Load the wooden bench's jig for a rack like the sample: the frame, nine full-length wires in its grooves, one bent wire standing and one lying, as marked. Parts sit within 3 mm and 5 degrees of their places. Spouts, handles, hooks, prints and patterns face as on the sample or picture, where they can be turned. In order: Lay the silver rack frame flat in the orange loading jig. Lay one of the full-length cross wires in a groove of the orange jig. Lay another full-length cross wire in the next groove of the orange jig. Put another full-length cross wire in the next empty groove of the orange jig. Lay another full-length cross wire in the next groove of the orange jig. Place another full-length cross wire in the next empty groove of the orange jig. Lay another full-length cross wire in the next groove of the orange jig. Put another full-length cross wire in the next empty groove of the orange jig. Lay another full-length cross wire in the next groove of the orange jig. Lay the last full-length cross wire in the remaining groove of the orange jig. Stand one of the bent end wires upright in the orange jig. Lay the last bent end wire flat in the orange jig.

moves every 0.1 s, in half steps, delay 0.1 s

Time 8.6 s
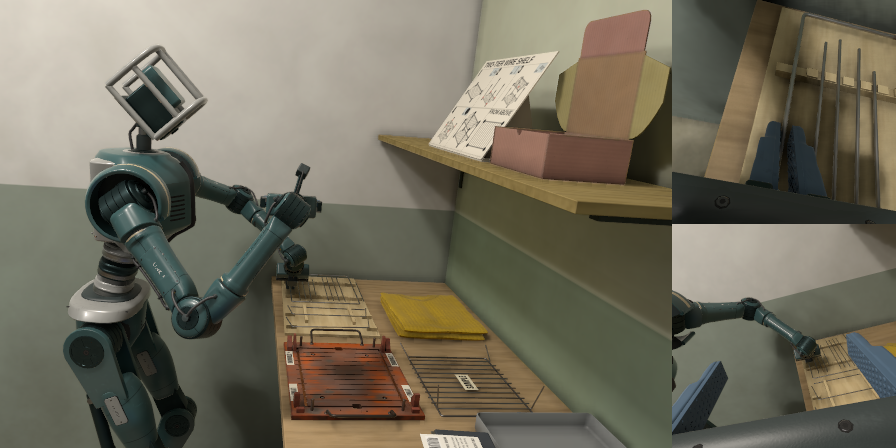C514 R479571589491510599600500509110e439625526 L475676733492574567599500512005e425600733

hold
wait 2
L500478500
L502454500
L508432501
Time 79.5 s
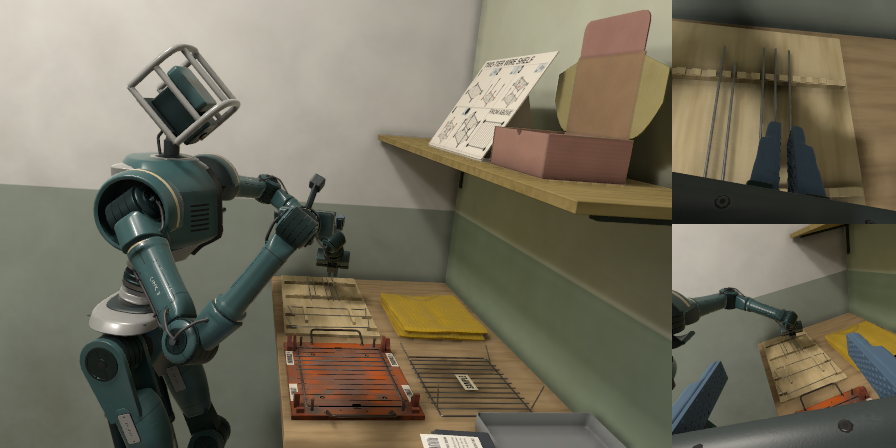C514 R495571550511510599599500488110e443625496 L512660733502573568600500497008e449586722

L489506561500484498500e498498502
L492512539502490500500e502502498
L495510519502494500500
hold
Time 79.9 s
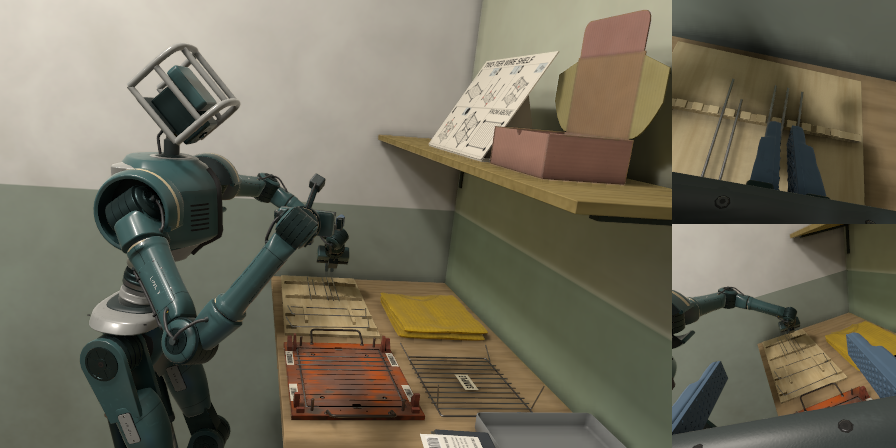C514 R495571550511510599599500488110e443625496 L509661747493573568599500511008e448586722

hold
hold
L502516500496500499500
L504534501492500499500
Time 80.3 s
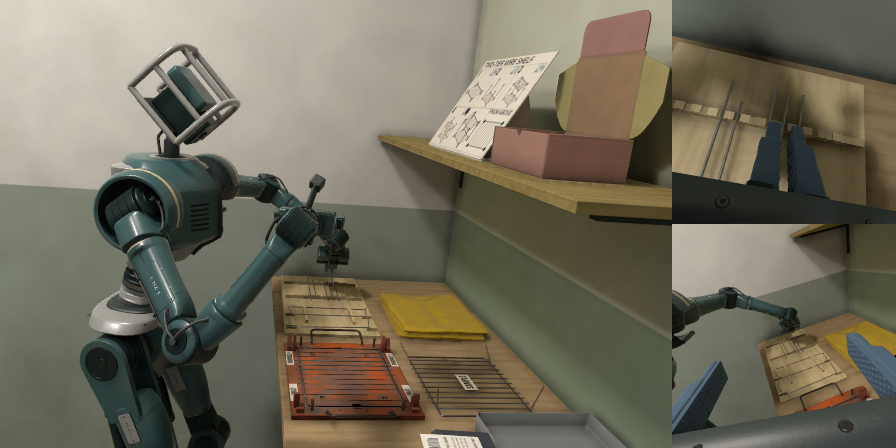C514 R495571550511510599599500489110e443625496 L509662748492573568599500511008e449586722

L504544501492502499500
L504546501
L502536500498500500500
L500524500
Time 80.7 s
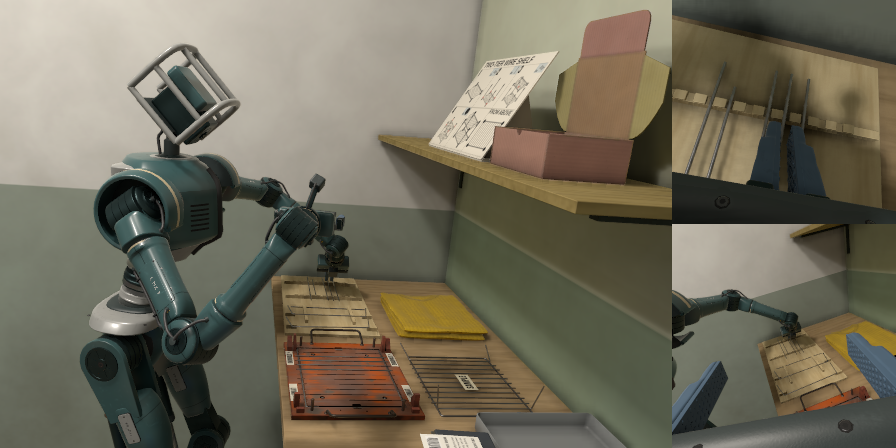C514 R495571550511510599599500488110e443625496 L510671748493576565599500511008e451589721

L500514500
hold
hold
L500500500500500500492
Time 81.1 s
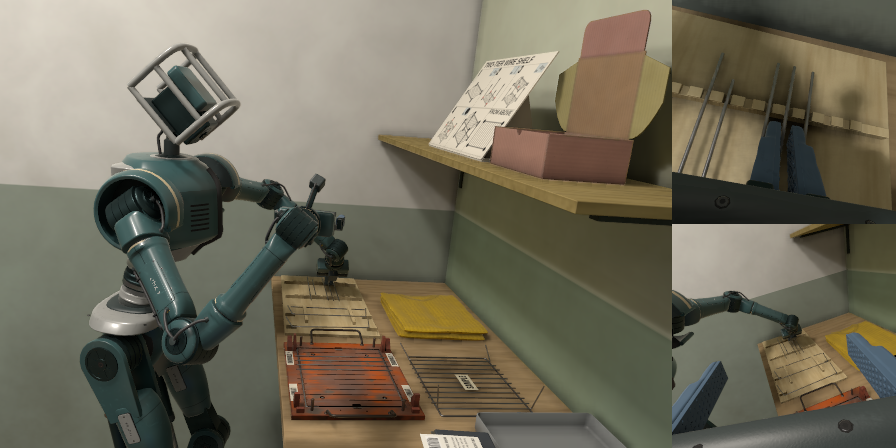C514 R495571550511510599599500489110e443625496 L510674748493576564599500511008e452591720

hold
hold
hold
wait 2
L500480498
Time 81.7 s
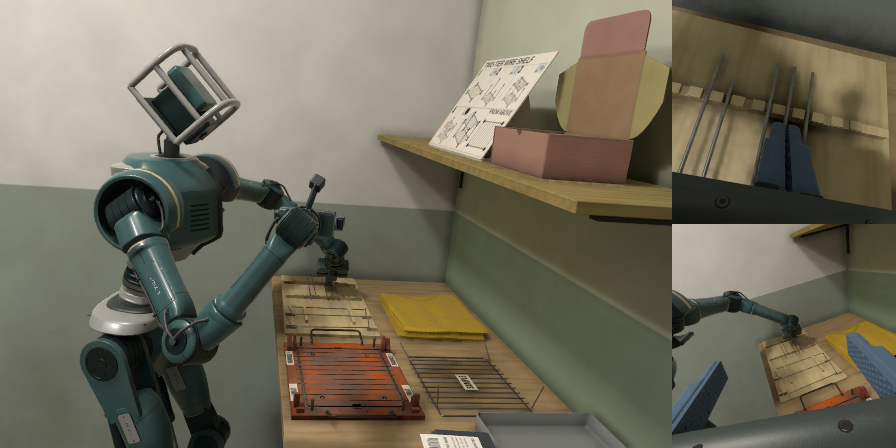C514 R495571550511510599599500489110e443625496 L510674748493576564599500511002e452591720

L501458496
L503440482500504500500
L508434463500510500500
L512454433500518500500
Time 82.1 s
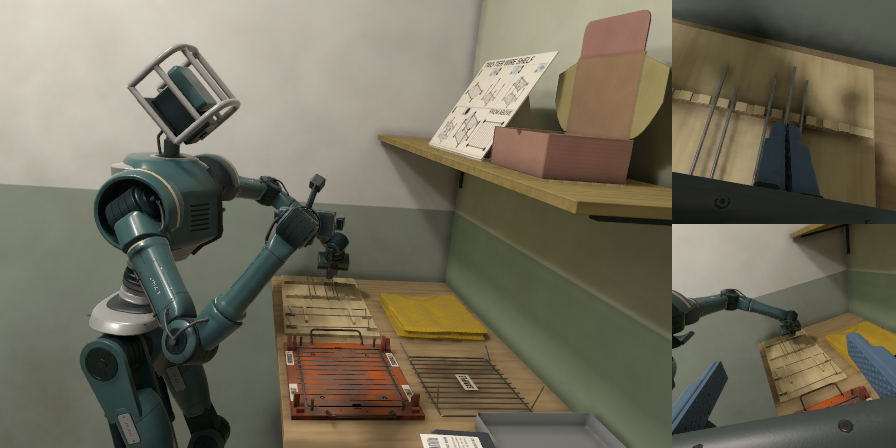C514 R495571550511510599599500489110e443625496 L510666746494576564600500510002e449587722

L516482409500524500500
L519496398500528500500
L520500396498528500500e524506487
L518500395498528502500e531502484
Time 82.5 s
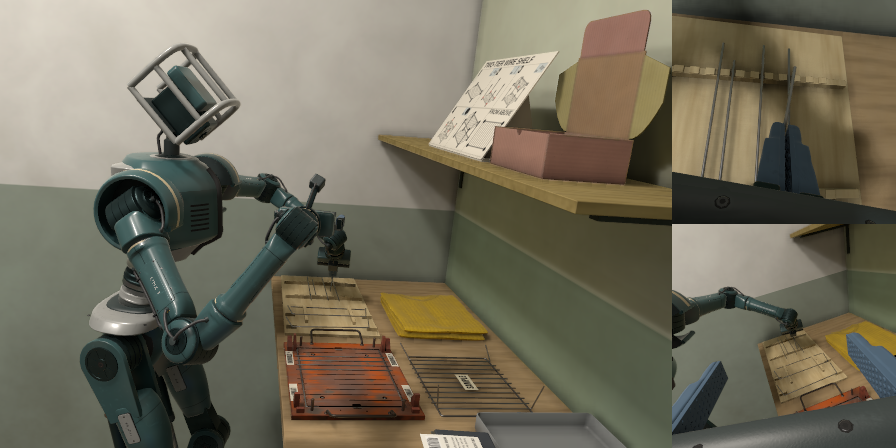C514 R495571550511510599599500489110e443625496 L514660728505576565600500492002e449586722

L518500395500528502500e533510481
L517502397500528500500e534518477
L518502395498528500500e536518473
L518500395498528500500e539518469
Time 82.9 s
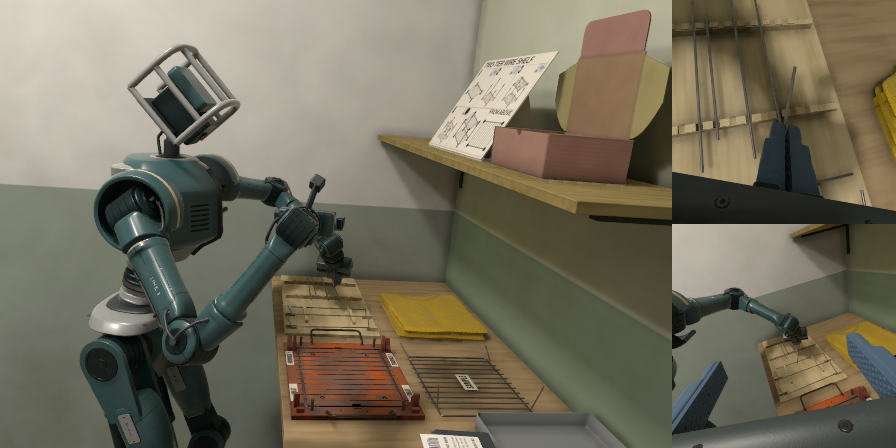C514 R495571550511510599599500489110e443625496 L518660705519577562596500471002e456588718

L518502395500528500500e544516464
L518502394500528500500
L518500394500528500500
L516500395498528500500
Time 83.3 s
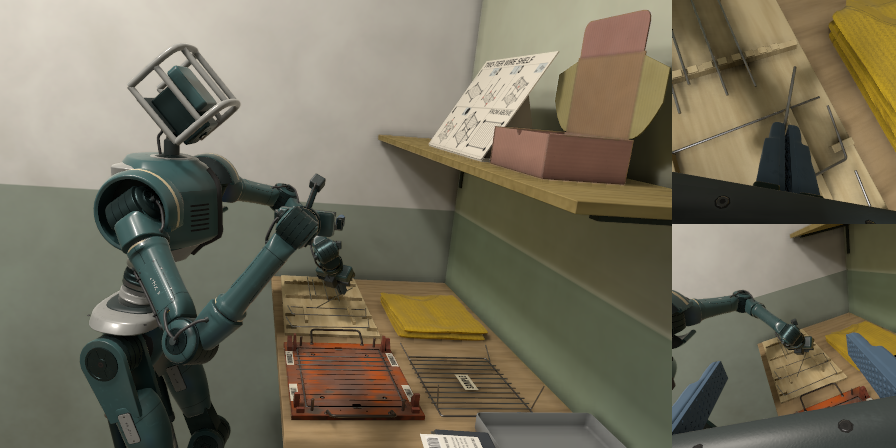C514 R495571550511510599599500489110e443625496 L522660681531577556587500451002e466592710

L516500393498528500500
L516500393500528500500e545512444
L518500394500528500500e543508442
L518500394498528500500e538512439
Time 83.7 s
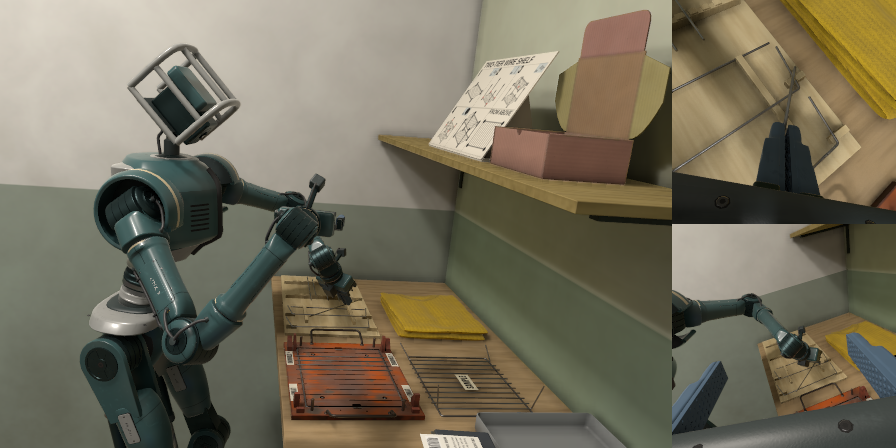C514 R495571550511510599599500488110e443625496 L525660658543577548575500434002e475596699

L516500395498528500500e534512436
L514502395500528500500e532508434
L516500393500528500500
L516500391500528500500
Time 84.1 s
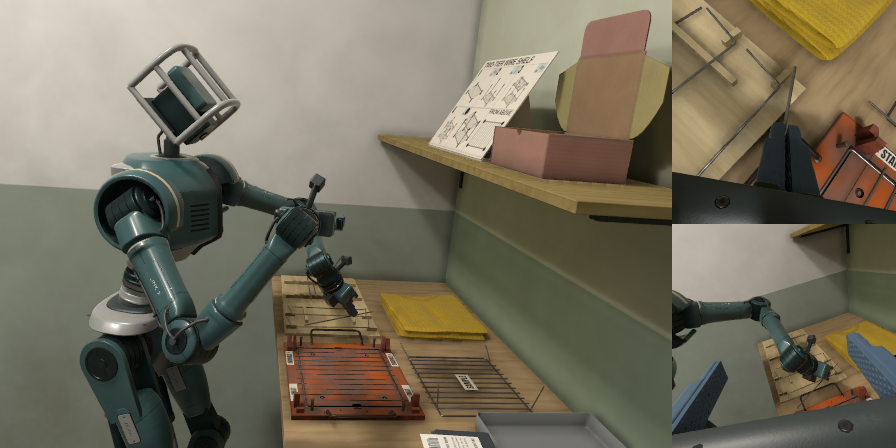C514 R495571550511510599599500488110e443625496 L529660634552577537559499419002e483598684

L516500393498528500500
L514500395498528500500
L514500393498528500500
L514500391500530500500
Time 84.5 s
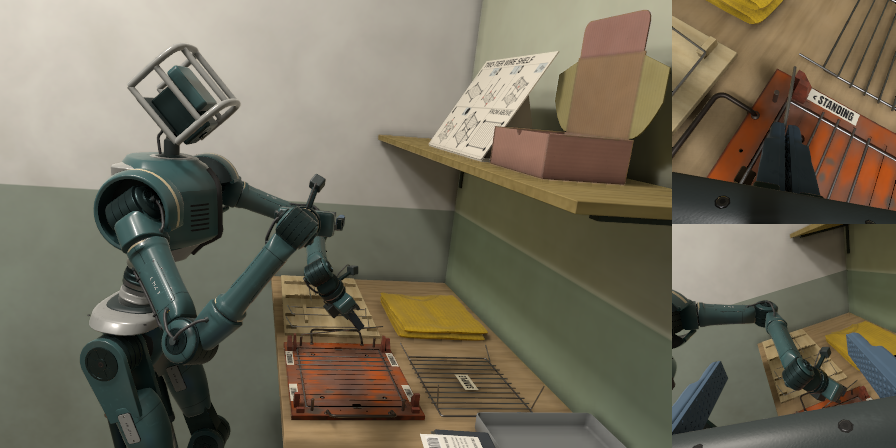C514 R495571550511510599599500488110e443625496 L532660611558577525541499409002e488600669

L514500393500528500500e509496427
L513506401498526500500e506494432
L511512417498522500500e501500441
L506522446500516500500e494514461
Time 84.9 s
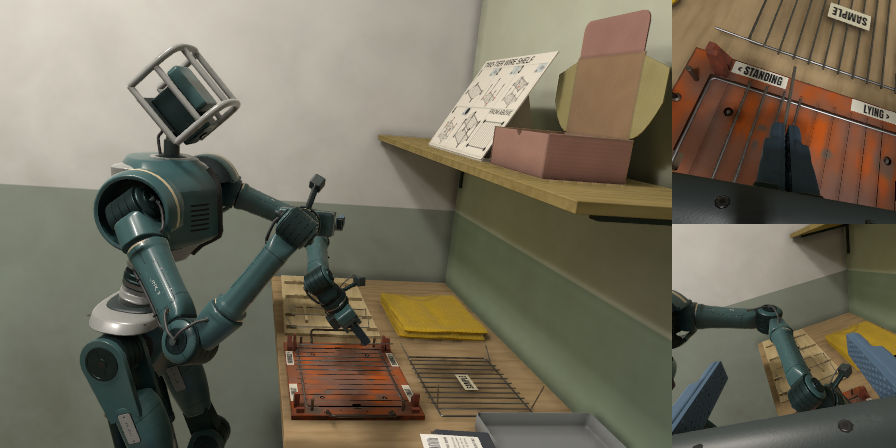C514 R495571550511510599599500488110e443625496 L535660587562577512521499402002e490599652

L502530472e493514477
L501520492e495510491
hold
L500500502
